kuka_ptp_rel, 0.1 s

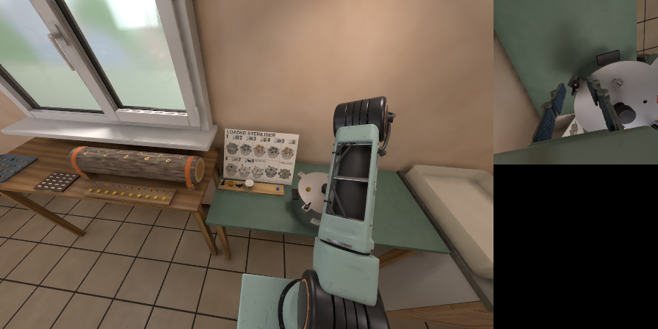R joints 9 56 -32 70 30 61 47, 585 -275 186, 0 0 -100, -100 1 0, 51. Torso joints 438. Base. Camera 1 143 796, 70 7 -71, 11 -99 0

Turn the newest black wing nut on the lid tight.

PTP_REL {A1 1.34, A2 -0.83, A3 2.69, A4 0.41, A5 -2.54, A6 -0.86, A7 -11.26}
